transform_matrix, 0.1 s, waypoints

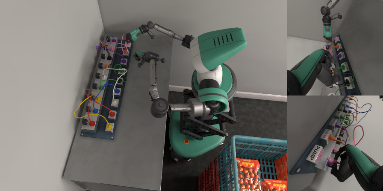R 640 -437 97, 85 -26 -45, 29 96 0, 3, tips 17 34 106, 19 57 108, 6 46 61, -10 44 54, -23 42 49. L 515 -128 176, 50 10 -86, -20 98 0, 11, tips 17 -29 106, 18 -65 108, 6 -44 74, -10 -40 66, -21 -39 59. Base. Camera 368 874 1412, 6 -51 -86, -100 -8 -2
right matrix: -0.435 0.292 0.852 0.640 0.130 0.957 -0.261 -0.437 -0.891 -0.002 -0.454 0.097; gripper: 0.003; thumb: 0.017 0.034 0.106; index: 0.019 0.057 0.108; middle: 0.006 0.046 0.061; ring: -0.010 0.044 0.054; little: -0.023 0.042 0.049
left matrix: -0.844 -0.201 0.498 0.515 -0.175 0.980 0.099 -0.128 -0.507 -0.004 -0.862 0.176; gripper: 0.011; thumb: 0.017 -0.029 0.106; index: 0.018 -0.065 0.108; middle: 0.006 -0.044 0.074; ring: -0.010 -0.040 0.066; little: -0.021 -0.039 0.059
base: 0.000 0.000 0.000

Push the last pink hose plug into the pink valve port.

right matrix: -0.433 0.283 0.856 0.641 0.133 0.959 -0.249 -0.436 -0.892 0.006 -0.453 0.097; gripper: 0.001; thumb: 0.018 0.047 0.100; index: 0.022 0.042 0.098; ring: -0.010 0.044 0.055; little: -0.022 0.043 0.050
left matrix: -0.844 -0.201 0.497 0.515 -0.175 0.979 0.099 -0.128 -0.507 -0.004 -0.862 0.176; thumb: 0.017 -0.028 0.106; index: 0.017 -0.066 0.107; ring: -0.010 -0.040 0.065; little: -0.021 -0.040 0.060
base: 0.000 0.000 -0.001
